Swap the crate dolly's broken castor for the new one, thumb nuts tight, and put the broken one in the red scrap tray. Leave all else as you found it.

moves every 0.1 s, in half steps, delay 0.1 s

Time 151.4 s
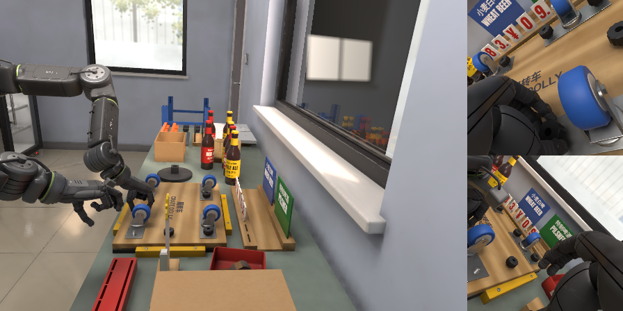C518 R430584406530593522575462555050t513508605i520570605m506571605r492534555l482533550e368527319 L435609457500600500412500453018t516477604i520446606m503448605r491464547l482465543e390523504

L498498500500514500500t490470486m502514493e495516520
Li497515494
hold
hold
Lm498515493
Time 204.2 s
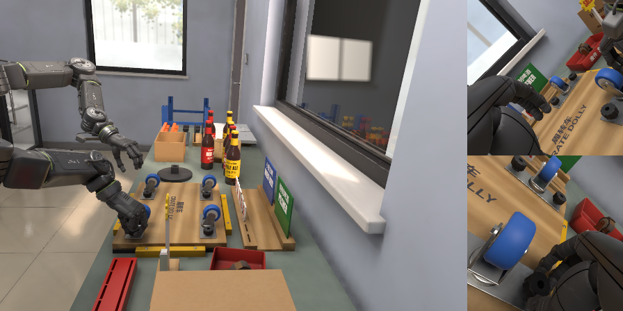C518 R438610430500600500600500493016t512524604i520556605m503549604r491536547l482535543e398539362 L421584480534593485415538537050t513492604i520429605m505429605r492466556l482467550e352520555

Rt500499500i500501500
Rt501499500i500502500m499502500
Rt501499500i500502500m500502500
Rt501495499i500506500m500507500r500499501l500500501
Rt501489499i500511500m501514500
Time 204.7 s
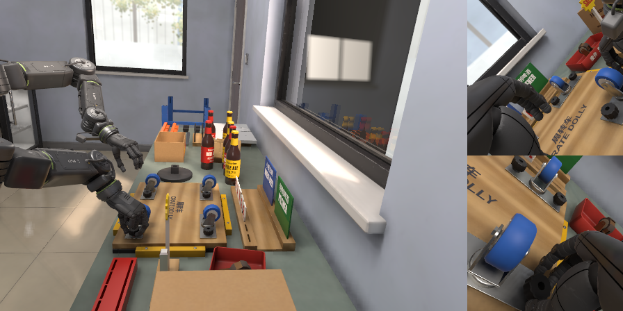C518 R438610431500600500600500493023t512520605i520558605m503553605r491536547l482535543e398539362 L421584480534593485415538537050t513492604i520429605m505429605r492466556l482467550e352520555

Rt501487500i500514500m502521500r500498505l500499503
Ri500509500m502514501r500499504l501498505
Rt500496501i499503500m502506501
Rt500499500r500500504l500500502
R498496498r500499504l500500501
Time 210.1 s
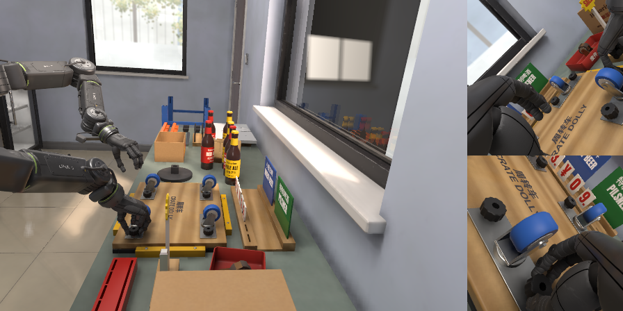C518 R438609431500600500586500550017t512524604i521553605m505554605r491536547l482535542e396535353 L421584480534593485415538537050t513492604i520429605m505429605r492466556l482467550e352520555

R502498496500514500500
R502498496500514500500t510548464
R500498496500514500500
R500498496500512500500
R502498494500512500500
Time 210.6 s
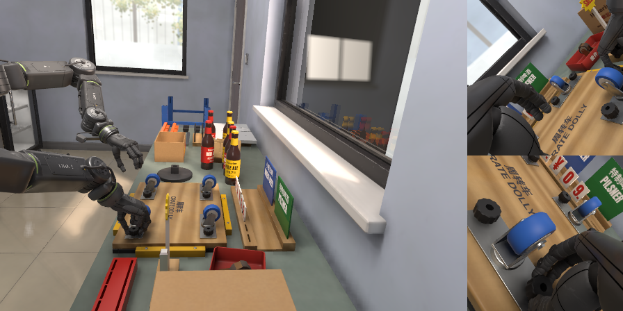C518 R438610431500600500590500543016t510524604i522552604m505554605r491536547l482535542e396536354 L421584480534593485415538537050t513492604i520429605m505429605r492466556l482467550e352520555

R502498494500514500500
R502498494500514500500e505496510
R502498494498514500500
R502498494498514500500t514548464m498471482
R502498494498514498500
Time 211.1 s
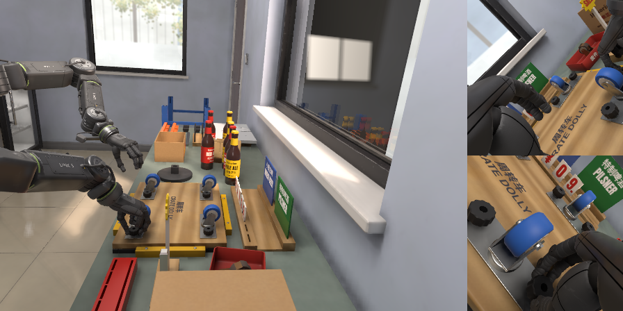C518 R438610431499600500594500535016t508524603i522552604m505555605r491536547l482535542e396536355 L421584480534593485415538537050t513492604i520429605m505429605r492466556l482467550e352520555

hold
R501498492500506500500
Rt516548463i494475486
hold
hold
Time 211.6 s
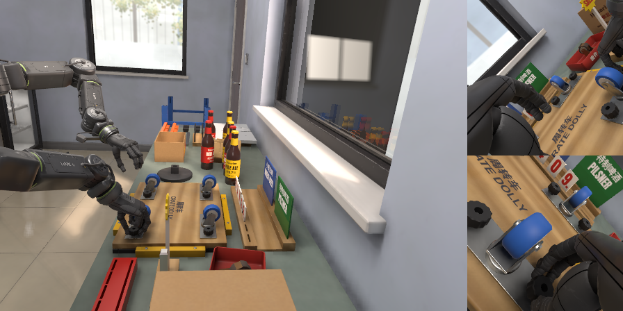C518 R438610431500600500595500530016t508524603i522551604m506555605r491536547l482535542e397537356 L421584480534593485415538537050t513492604i520429605m505429605r492466556l482467550e352520555

Rt513541476i495480491m498477488
Rt505516496i498493498m499491497
Rt500499500i500501500m499500500
Rt499499500m499501500
Rt500499499i499502499m500501499
Rt500499499i499501499m500502499
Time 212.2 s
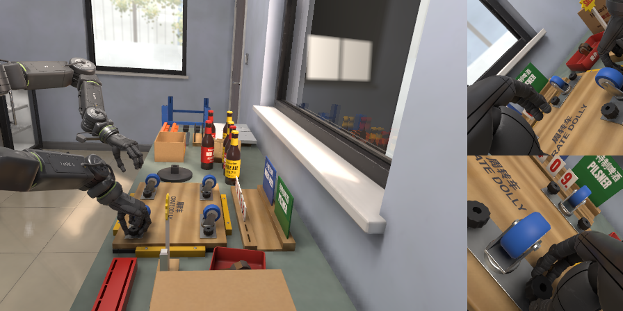C518 R438609431500600500595500530021t508522604i523554605m505556606r491536547l482535542e397537356 L421584480534593485415538537050t513492604i520429605m505429605r492466556l482467550e352520555

Rt501494500i499505500m500505500r500499501l500500501
R498498498t503489500i500512500m500510500l500499503
Rt503487500i500519500m500514500r500498505l500498505
Rt503491501i498513501m500510500r500499504l500499503
Ri498504501m500505500l501498503
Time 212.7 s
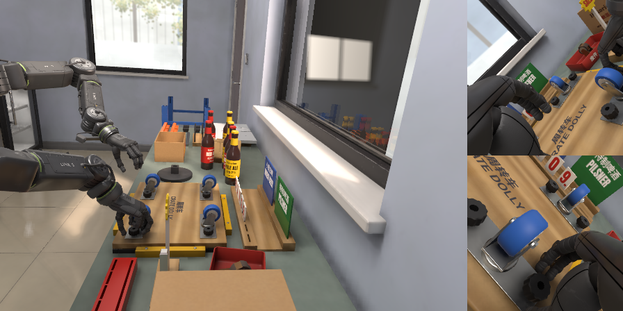C518 R438609430499600500596501529041t510512604i522566605m506566605r492535549l481534545e397537356 L421584480534593485415538537050t513492604i520429605m505429605r492466556l482467550e352520555

Rr500500502l501499502
R498496500t501500500l501499502
R498482500r500500502
R498466500500496500500l500500501
R496460500500480500500r500500502l500500501
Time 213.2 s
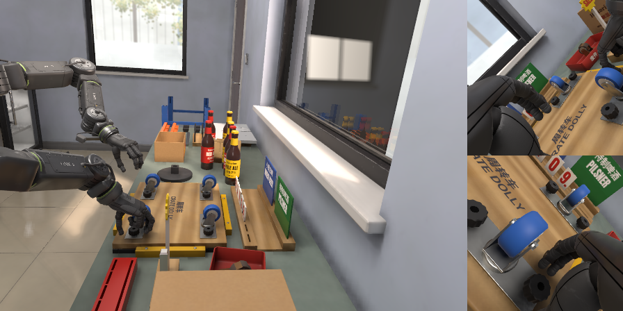C518 R438609431499600500596501530050t512508604i520570606m505571605r492534553l482532548e397536356 L421584480534593485415538537050t513492604i520429605m505429605r492466556l482467550e352520555

R496462502500462500500
R496474502502464500500r500500502
R498484502502476500500l500501501
hold
hold
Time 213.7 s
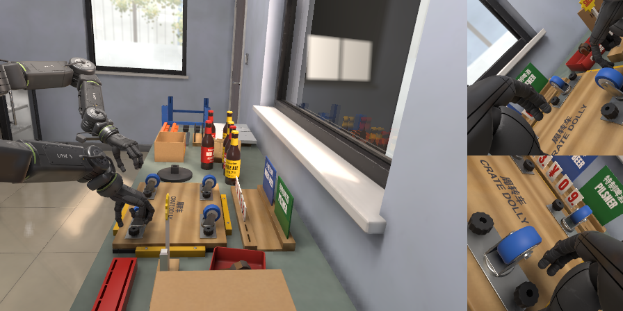C518 R438603431500600500589500546050t512508604i520570606m505571605r492534555l482532550e396532352 L421584480534593485415538537050t513492604i520429605m505429605r492466556l482467550e352520555

hold
hold
R498512498t500503500i500498500m500497500
R498526498t500505500i500496500m500495500
R498536498t500505500i500496500m500495500
R498536498t500505500i500495500m500495500
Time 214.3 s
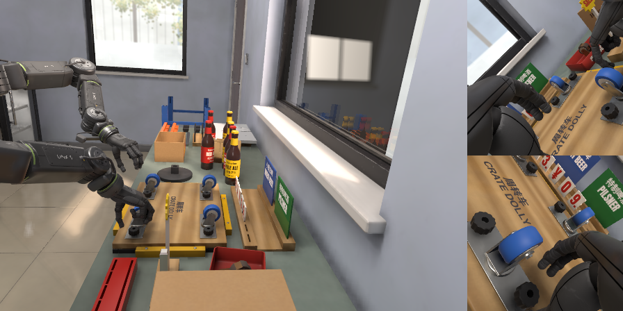C518 R438604431499600500588500547046t512510604i520569606m505568605r492534556l482533550e396533352 L421584480534593485415538537050t513492604i520429605m505429605r492466556l482467550e352520555

R498528500t500504500i500495500m500495500
R498518498t500504500i500494500m500495500
Rt500504500i500494500m500495500
Rt500504500i500494500m500495500
Rt500504500i500493500m500495500
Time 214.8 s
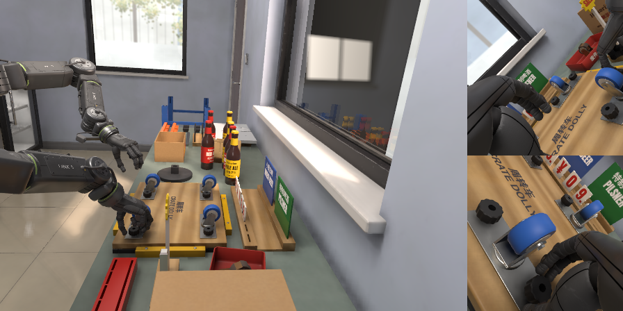C518 R438609431499600500588500547032t513516604i520561606m505561605r492534556l482533550e396536353 L421584480534593485415538537050t513492604i520429605m505429605r492466556l482467550e352520555

R498500500t500504500i500493500m500495500
Rt500504500i500493500m500495500
Rt500504500i499499499m500495500
Rt501506499i499494498m500497499
Rt502521493i498487495m499490495r500500498l501500498
Rt504533486i497481493m499484492
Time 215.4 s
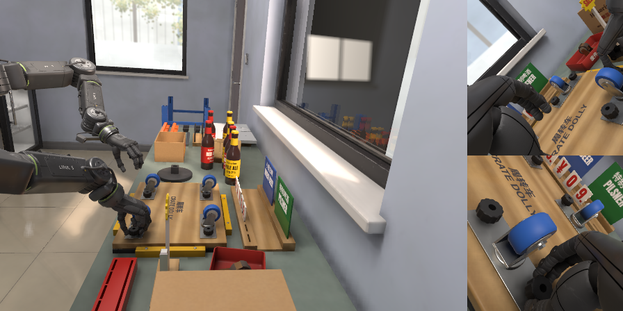C518 R438610431500600500588500547021t513521605i520555606m505555606r492534556l482533550e396536353 L421584480534593485415538537050t513492604i520429605m505429605r492466556l482467550e352520555

Rt503527490i497484495m499487494r500500497
Ri497484494m500486494l501500498
Rr500500498
Rr500500498l500500498
hold
Rt503527489m499487494r500500498l500500498
hold
Rr500500498l500500498
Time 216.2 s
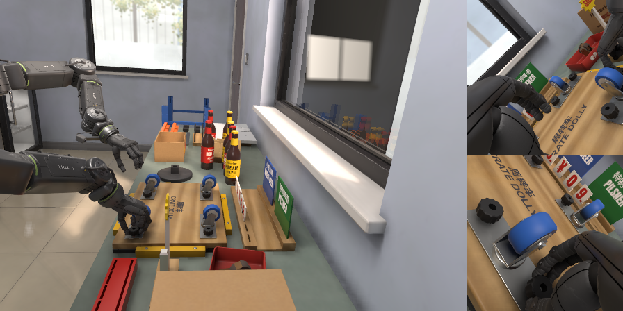C518 R438610431499600500588500547018t512523604i521553605m505554605r492534550l482533545e396536353 L421584480534593485415538537050t513492604i520429605m505429605r492466556l482467550e352520555

hold
Rr500501498l500501498
hold
hold
hold
Rt504527489r499501499l500501500
R498496500
Re504492506
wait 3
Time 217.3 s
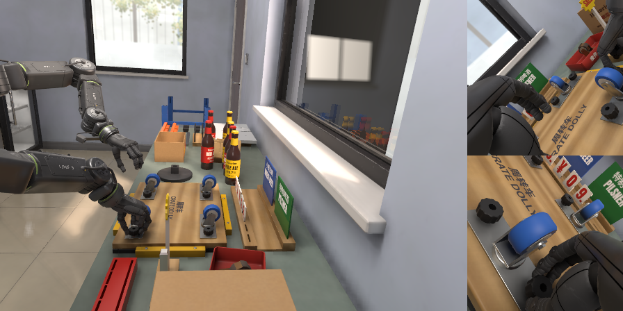C518 R438610431499600500588500547018t512523604i521553605m505554605r491535547l482535543e396536354 L421584480534593485415538537050t513492604i520429605m505429605r492466556l482467550e352520555

hold
R498496498500506500500
R498496498500510500500
R498498498500514500500
R498498498500514498500
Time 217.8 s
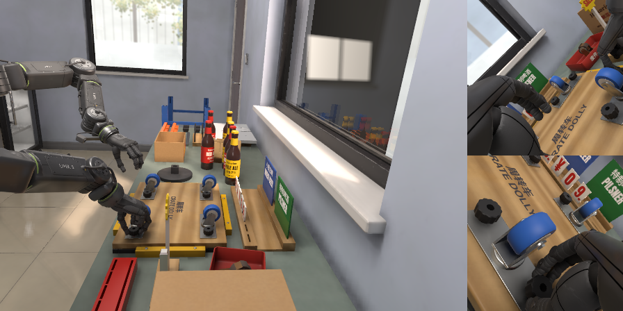C518 R438610431499600500590500544018t512523604i521553605m505554605r491535547l482535543e396536354 L421584480534593485415538537050t513492604i520429605m505429605r492466556l482467550e352520555

R498498496500514498500
R500498496498514500500t506530487i496482493m499485493r500501499
R500496496500514500500t507533484i495480492m499483492
R500496496500514500500t508536482i495479491m499481491
R500496496500512500500
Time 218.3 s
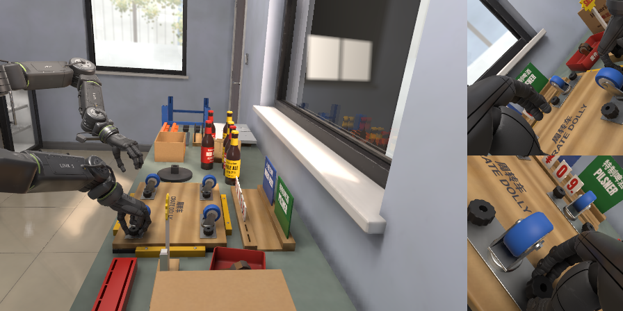C518 R438610431500600500593500536018t510523604i520553606m506554605r491536547l482535543e396537355 L421584480534593485415538537050t513492604i520429605m505429605r492466556l482467550e352520555

R500498494500512500500t509537481
R498498496500514500500
R496498496498514500500
R496498496498514500500
R498498496500514500500
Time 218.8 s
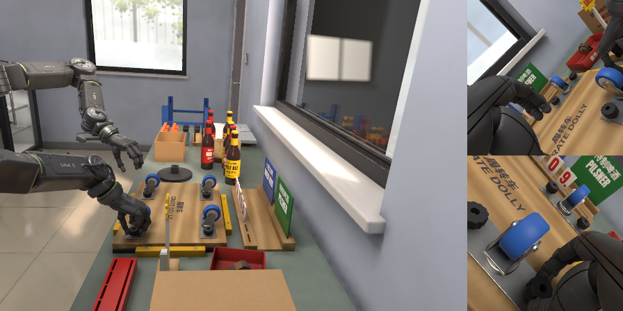C518 R438610431500600500596500528019t510522604i516554606m508554605r491536547l482535543e396538356 L421584480534593485415538537050t513492604i520429605m505429605r492466556l482467550e352520555

R498498494500514500500
R498498494500514500500t511537481m496480490
R498498494500514500500
R498498494500514500500
Rt513537480m496480489
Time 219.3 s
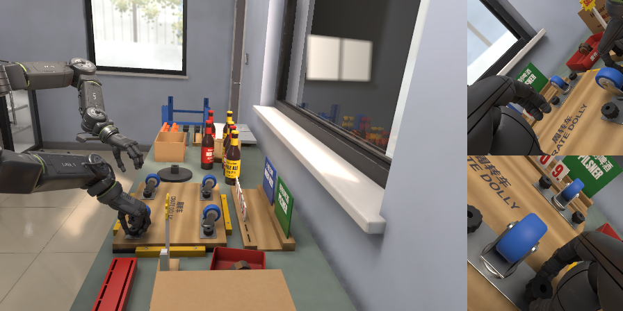C518 R438610431500600500598500520019t508522604i516554606m508554605r491536547l482535543e397539357 L421584480534593485415538537050t513492604i520429605m505429605r492466556l482467550e352520555

hold
hold
hold
R496498494498506500500
R496498494498508500500t515538480
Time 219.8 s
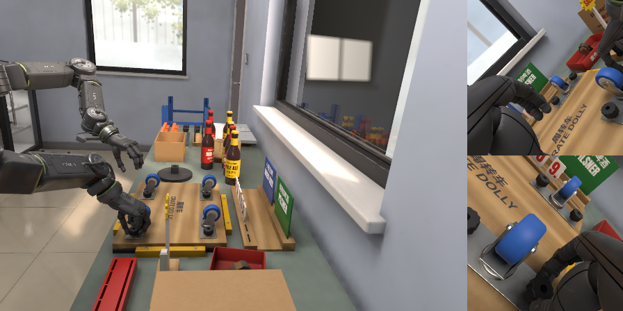C518 R438610431500600501599500517019t508522604i516554606m507554605r491536547l482535543e397539357 L421584480534593485415538537050t513492604i520429605m505429605r492466556l482467550e352520555

R496498494498512500500
R496496494500512500500
R496498494500512500500
R496498494500512500500
hold
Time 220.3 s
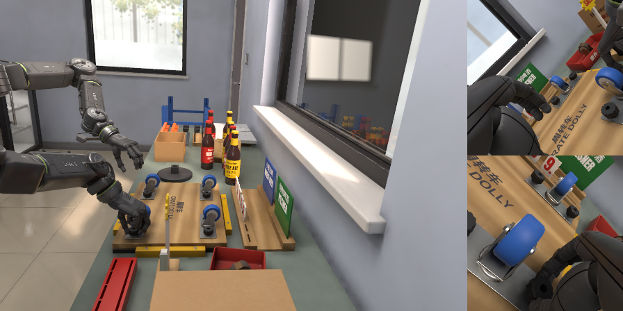C518 R438610431500600500599500511019t508522604i516554606m507554605r491536547l482535543e397540358 L421584480534593485415538537050t513492604i520429605m505429605r492466556l482467550e352520555

hold
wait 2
R496498494500508500500e502496506
R496498494500510500500t516538480i501477490m497479489
R496498494500512500500
R496498494498514502500
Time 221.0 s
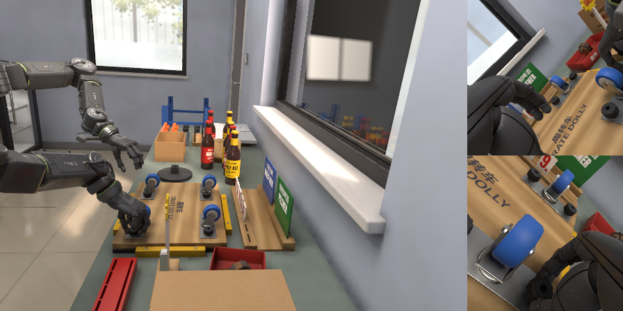C518 R438610431500600500600500507019t508522604i516554606m507554605r491536547l482535543e397540359 L421584480534593485415538537050t513492604i520429605m505429605r492466556l482467550e352520555

R496498494498514502500
R496498494500512500500t517538480i499478491m496478488
R496498494500510500500
hold
Rt510537480m498480489
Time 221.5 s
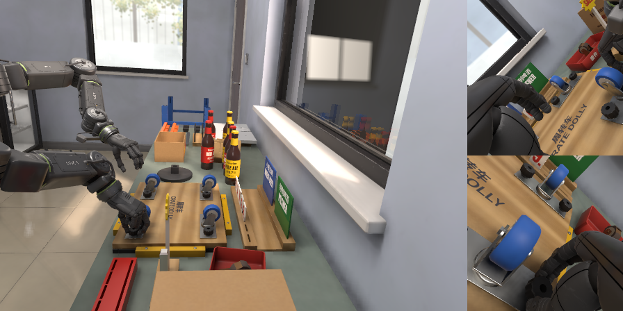C518 R438609431500600500600500501019t515523604i517554606m506554605r491536547l482535543e398540360 L421584480534593485415538537050t513492604i520429605m505429605r492466556l482467550e352520555

Rt505535481i500477490
Rt491515492m499484492
Rt491499503i500484492
Rt491502502i497481492m497484493
Rt491503500
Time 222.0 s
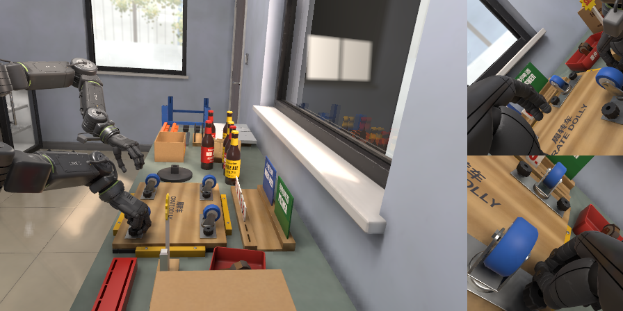C518 R440610431500600500600500499000t526552591i519548604m508549604r491536547l482535543e398540361 L422584480534593485415537537050t513492604i520429605m505429605r492466556l482467550e352520555

Rt491505499i496479491m497482491
R488498497t490506497i495478490m501483491
Rt490507497
Rt494502500i495480491m499485492l500500499
Rt494493505i498489495m499493496r500500501l500500501
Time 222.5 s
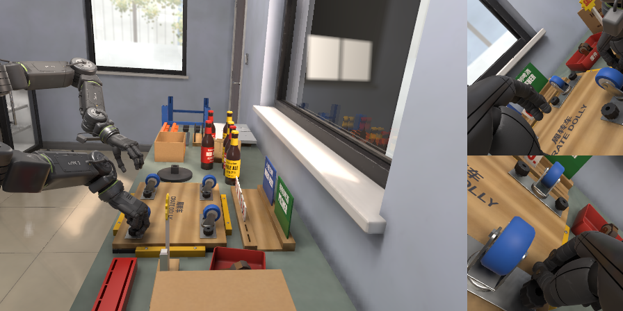C518 R440609430500600500600500498000t527552593i520549606m505547604r491536547l482535543e398540361 L422584480534593485415537537050t513492604i520429605m505429605r492466556l482467550e352520555

Rt491473511i499507499m500510500r501497503l501498502
Rt488457512i500521499m500522501r500498507l501498504
Rt487454510i501523499m501523500r500499504l501498506
Rt486446508i500518499r500500503
Rt483441505i499507500m500506500r500500502
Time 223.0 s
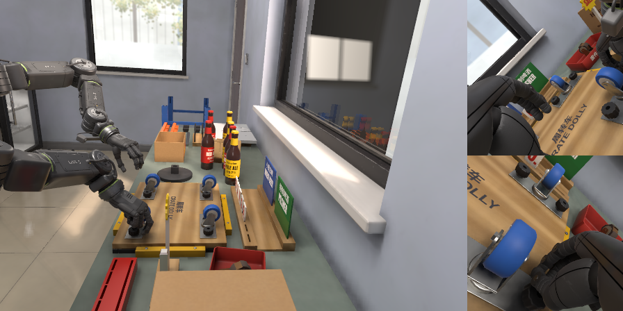C518 R440609431500600500600500498006t525546596i520565605m505565605r492534552l482533547e398540361 L422584481534593485415538537050t513492604i520429605m505429605r492466556l482467550e352520555

Rt481437502i499501500
Rt480439501r500500502l500500501
Rt479440499i500499500
Rt479440498
Rt479440498i500499500r500500501
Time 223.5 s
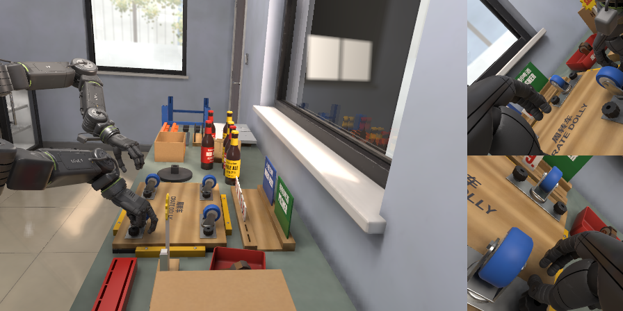C518 R441608432501600501600499497018t523540599i520572605m505571605r492534555l482533550e398540361 L422584481534593484415537537050t513492604i520429605m505429605r492466556l482467550e352520555

hold
Rt478440498
Rt480440498
Rt481440498
Rt481441498
Rt479442498
Rt481442499
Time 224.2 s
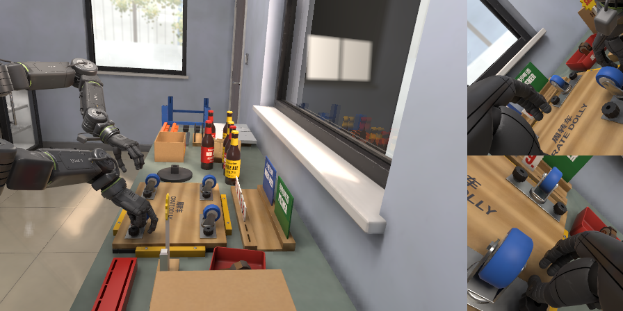C518 R441608432501600501600499497018t523541599i520571605m505571605r492534555l482533550e398540361 L422584481534593485415537537050t513492604i520429605m505429605r492466556l482467550e352520555

Rt481443499
Rt479444499
Rt476445499
Rt475446500
Rt473448500
Rt473449500
Rt473450500
Rt473451500
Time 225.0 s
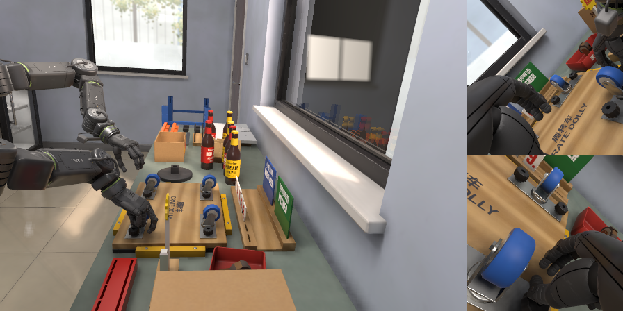C518 R441608432501600501600499498017t521541598i520571605m505571605r492534555l482533550e398540361 L422584481534593484415538537050t513492604i520429605m505429605r492466556l482467550e352520555

Rt473452500
Rt472453500
Rt473453500
Rt474453501
Rt471454500
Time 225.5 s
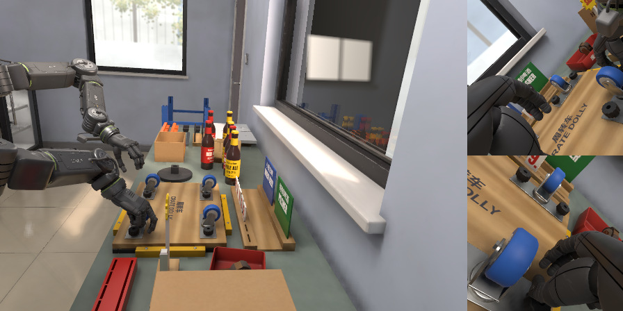C518 R441608433501600501600499498015t520543597i520571605m505571605r492534555l482533550e398540361 L422584481534593484415538537050t513492604i520429605m505429605r492466556l482467550e352520555

Rt476453502
Rt473453501
Rt478452502
Rt475453502
Rt479451503
Rt476452502
Rt477452502
Rt477452502
Rt478451503
Rt479450503
Rt480450503
Rt481449503
Rt482450503
Rt483449503
Rt483449503
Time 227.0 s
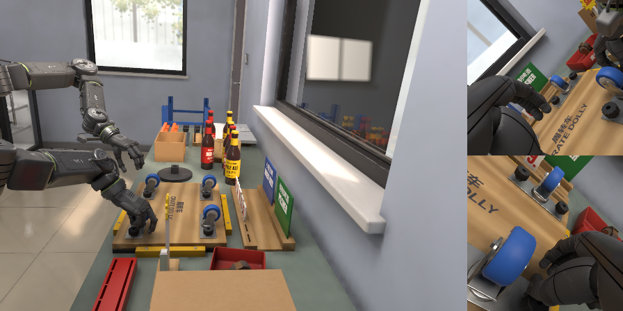C518 R441608432501600501600499498016t523542598i520571605m505571605r492534555l482533550e398540361 L422584481534593484415537537050t513492604i520429605m505429605r492466556l482467550e352520555

Rt484448503
Rt485448503
hold
R475504490t484447502
R475488492498490502500
R475470492498478502500
R476460494498452502500
R472454496500430502500e491458454
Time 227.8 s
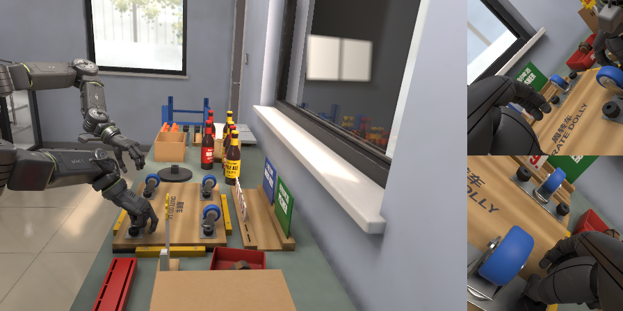C518 R442608432500600500600500503018t524540599i520571605m505571605r492534555l482533550e398539360 L423585481534593484415537537050t513492604i520429605m505429605r492466556l482467550e352520555

R470456494502436500500
Rt496491499
Rt503511503
R508504501500492502500t503515504
hold
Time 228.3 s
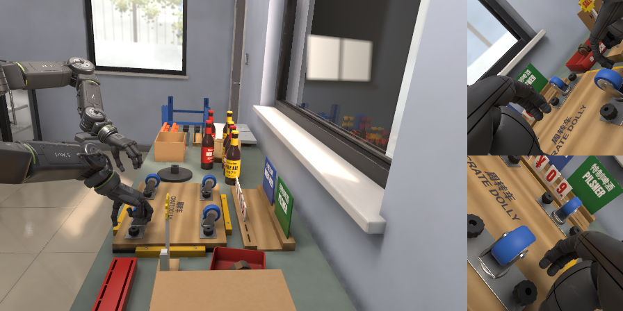C518 R438603431500600500594500533058t510500604i520571605m505571605r492534555l482533550e396534354 L421584480534593485415538537050t513492604i520429605m505429605r492466556l482467550e352520555

Rt502505500
R494496498
Rt501499500i500497501m500498500
R500512500t500504500i500494501m500495500
R498522500i500495500m500495500
